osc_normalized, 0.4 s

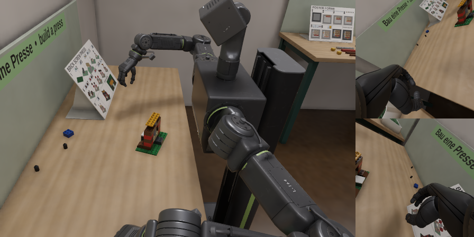R 392 -365 196, -1 -1 -100, 79 62 -1, 25, tips 13 22 104, 20 59 105, 5 59 105, -8 34 55, -18 33 50. L 309 439 203, 0 0 -100, -82 57 0, 7, tips 14 -26 91, 15 -53 92, 5 -36 62, -8 -34 56, -18 -33 50. Base. Camera 279 715 737, -10 -82 -56, -99 7 8

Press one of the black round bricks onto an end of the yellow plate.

[0.405, 0.380, -0.169, -0.007, 0.007, 0.079, 0.28, 0.000, 0.000, 0.000, 0.000, 0.000, -0.006, 0.000, 0.000, 0.000, 0.000, 0.000, 0.000, 0.000, 0.000, 0.000, 0.003, 0.001, -0.001, 0.000, 0.000, 0.000, 0.83, 0.000, 0.000, 0.000, 0.000, 0.000, 0.000, 0.000, 0.000, 0.000, 0.000, 0.000, 0.000, 0.000, 0.000, 0.000, 0.000, 0.000, 0.000]
